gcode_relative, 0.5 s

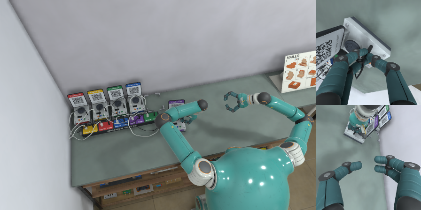R 497 -90 245, 45 70 -55, 76 1 64, 25, tips 0 -22 129, 12 20 131, -12 20 131. L 523 166 81, 20 37 -91, -87 -36 -34, 0, tips 0 3 144, 12 -9 147, -12 -1 145. Base. Camera -256 503 1388, 58 -12 -80, -21 -98 -1

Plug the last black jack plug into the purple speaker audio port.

T1 G91 G1 X0.0 Y0.0 Z0.0 A0.0 B0.0 C0.0 S25.0
T2 G91 G1 X0.1 Y-0.2 Z-2.6 A0.0 B0.0 C0.0 S23.5
T2 M100 (thumb) 0.0 36.3 11.4
T2 M100 (index) 0.0 -28.3 7.6
T2 M100 (middle) 0.0 -33.5 8.4
